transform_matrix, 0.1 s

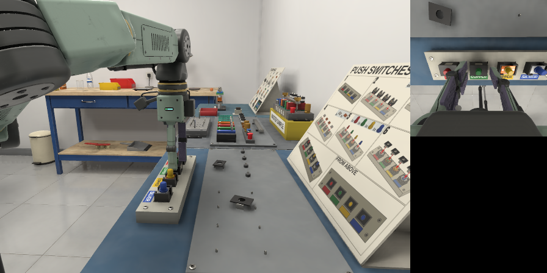R 586 28 47, 0 0 -100, -27 -96 0, 47. Base. Camera 541 -551 246, 19 95 -25, 98 -20 0
matrix: 0.962 -0.273 0.001 0.586 -0.273 -0.962 0.004 0.028 0.000 -0.004 -1.000 0.047; gripper: 0.047
base: 0.000 0.000 0.000

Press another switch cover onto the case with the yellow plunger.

matrix: 0.962 -0.273 0.002 0.587 -0.273 -0.962 0.003 0.028 0.001 -0.003 -1.000 0.049
